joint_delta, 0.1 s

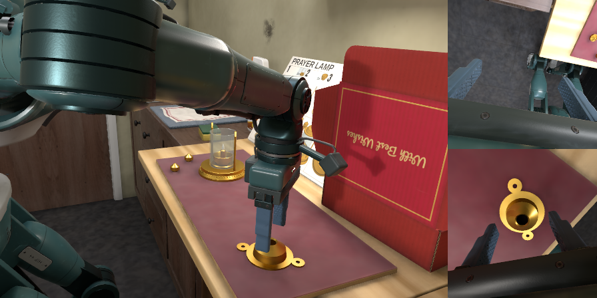R joints 111 67 -124 106 -86 75 -97, 423 -353 58, -1 0 -100, -73 -69 1, 72. L joints 116 70 -84 113 -69 113 -132, 359 323 280, 0 0 -100, 0 -100 0, 110. Torso joints 351. Base. Camera 169 -777 363, 35 87 -33, 93 -37 2

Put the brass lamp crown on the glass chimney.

R464494505492482474504500 L501500500499501501500500 T499 B500500500
